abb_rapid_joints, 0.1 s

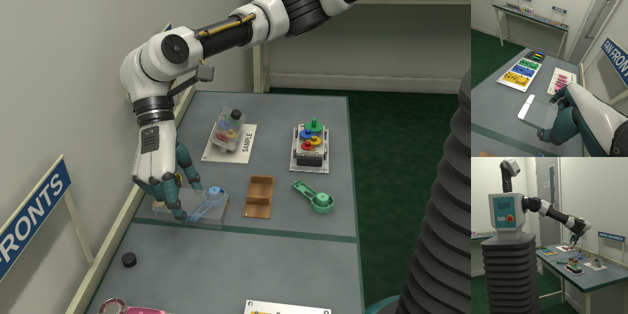R joints 6 59 86 95 -70 -29, 413 -440 113, -17 33 -93, 89 45 0, 36, tips 15 12 124, 15 81 125, 6 45 63, -10 43 56, -22 42 51. Torso joints 385. Base. Camera 755 -37 585, -60 -53 -60, -63 77 -5
MoveAbsJ [5.7,59.0,86.0,94.7,-70.2,-28.5], vmax, fine, tool0;
g_MoveTo 36.1;
Set_thumb [15.1,11.7,124.2];
Set_index [14.5,80.9,125.3];
Set_middle [6.5,44.7,62.6];
Set_ring [-10.4,42.5,56.0];
Set_little [-22.0,42.0,51.0];
Set_torso [384.8];
Set_base [0.0,0.0,0.0];

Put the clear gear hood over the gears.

MoveAbsJ [0.9,64.0,89.0,98.2,-63.6,-24.3], vmax, fine, tool0;
g_MoveTo 20.7;
Set_thumb [15.9,27.0,122.4];
Set_index [15.9,66.2,123.4];
Set_middle [6.5,44.8,62.6];
Set_ring [-10.8,42.8,55.6];
Set_little [-21.7,42.0,51.0];
Set_base [0.0,0.1,0.0];
